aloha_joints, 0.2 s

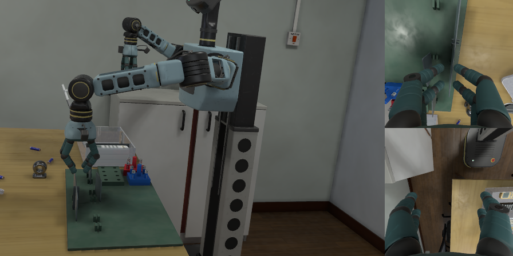R joints 112 109 -83 130 -77 116 114, 272 -419 272, 0 0 -100, 0 100 0, 112, tips 19 -66 131, 19 66 131, -19 66 131, -19 -66 131. L joints 104 57 -120 71 -76 75 14, 534 421 109, -1 -1 -100, 100 5 -1, 16, tips 19 16 131, 19 -16 131, -19 -16 131, -19 16 131. Torso joints 638. Base. Camera 623 1634 525, -31 -92 -23, -95 29 10
[1.808, 0.990, -2.096, 1.241, -1.320, 1.317, 0.237, 0.15, 0.019, 0.016, 0.131, 0.019, -0.016, 0.131, -0.019, -0.016, 0.131, -0.019, 0.016, 0.131, 1.956, 1.900, -1.451, 2.276, -1.339, 2.017, 1.991, 1.00, 0.019, -0.066, 0.131, 0.019, 0.066, 0.131, -0.019, 0.066, 0.131, -0.019, -0.066, 0.131, 0.638, 0.000, 0.000, 0.000]

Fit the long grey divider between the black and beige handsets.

[1.767, 0.970, -2.092, 1.144, -1.315, 1.295, 0.089, 0.15, 0.019, 0.016, 0.131, 0.019, -0.016, 0.131, -0.019, -0.016, 0.131, -0.019, 0.016, 0.131, 1.956, 1.899, -1.451, 2.275, -1.338, 2.018, 1.992, 1.00, 0.019, -0.066, 0.131, 0.019, 0.066, 0.131, -0.019, 0.066, 0.131, -0.019, -0.066, 0.131, 0.637, 0.000, 0.000, 0.000]
